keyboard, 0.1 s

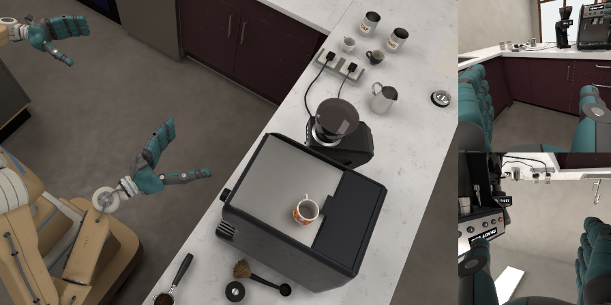R -62 983 493, 79 1 61, -61 2 79, 156, tips 0 -96 181, 43 93 184, 14 93 184, -14 93 184, -43 93 184. L -549 1155 1064, 99 7 -14, -15 8 -99, 156, tips 0 97 180, 43 -93 183, 14 -93 183, -14 -93 183, -43 -93 183. Camera 1273, 7 89 45, 100 -7 0

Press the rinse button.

R> a1 f2 s1 j1
